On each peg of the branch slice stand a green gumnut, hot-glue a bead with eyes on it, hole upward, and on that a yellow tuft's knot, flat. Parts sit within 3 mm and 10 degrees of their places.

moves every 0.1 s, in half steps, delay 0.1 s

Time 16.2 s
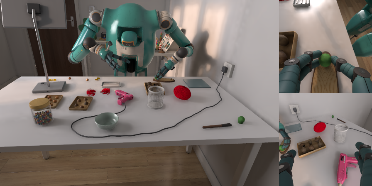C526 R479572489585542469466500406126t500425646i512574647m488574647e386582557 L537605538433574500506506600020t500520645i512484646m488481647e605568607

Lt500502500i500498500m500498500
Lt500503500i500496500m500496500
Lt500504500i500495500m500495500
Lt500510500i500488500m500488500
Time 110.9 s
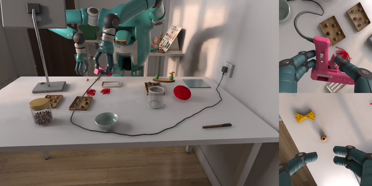C526 R409602527500600500481500402030t500476630i512523631m488523631e346517557 L455569457476596489418486555037t500527646i512473647m488473647e520486511

R522528499
R520534499
R517536500e516524480
R513530498
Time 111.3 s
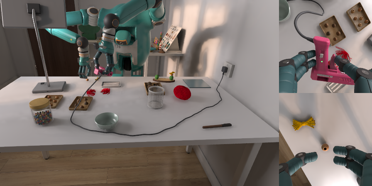C526 R413609527500600500481500402030t500476630i512523631m488523631e348522553 L455569457476596489418486555037t500527646i512473647m488473647e520486511

R507520498
R502512501
hold
hold
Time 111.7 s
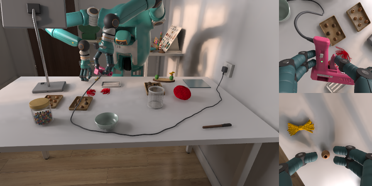C526 R415613527500600500481500402030t500476630i512523631m488523631e350525551 L455569457476596489418486555037t500527646i512473647m488473647e520486511

hold
R500502500
R500506500
R500508500
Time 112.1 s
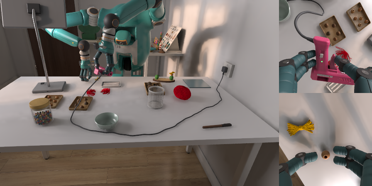C526 R415613527500600500481500402030t500476630i512523631m488523631e350526551 L455569457476596489418486555037t500527646i512473647m488473647e520486511

R500508500
R500510500
R500510500
R500500500
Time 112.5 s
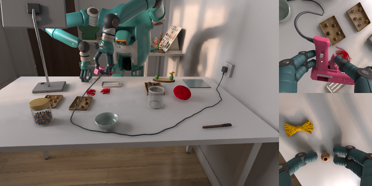C526 R415615527500600500481500402029t500476629i512523630m488523630e350527551 L455569457476596488418486555037t500527646i512473647m488473647e520486511

hold
hold
R500500500
Ri500501500
